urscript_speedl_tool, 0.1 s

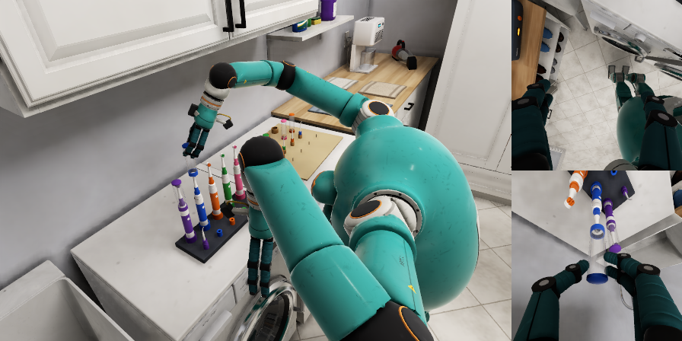R -227 440 794, -52 85 -12, 25 2 -97, 21, tips 0 -20 146, 12 18 147, -12 19 147. L -11 495 424, 0 100 -1, 27 1 96, 126, tips 0 75 145, 12 -74 147, -12 -74 147. Base. Camera 772, -4 55 83, 100 7 0

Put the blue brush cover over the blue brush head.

speedl(in_tool([0.036, -0.003, 0.063, 0.00, 0.00, 0.00]), a=5) # right
rq_move(242) # right
set_thumb([0.000, 0.000, 0.000]) # right
set_index([0.000, 0.000, 0.000]) # right
set_middle([0.000, 0.000, 0.000]) # right
speedl(in_tool([0.000, 0.000, 0.000, 0.00, 0.00, 0.00]), a=5) # left
rq_move(0) # left
set_thumb([0.000, 0.000, 0.000]) # left
set_index([0.000, 0.000, 0.000]) # left
set_middle([0.000, 0.000, 0.000]) # left
set_base([0.000, 0.000, 0.00])
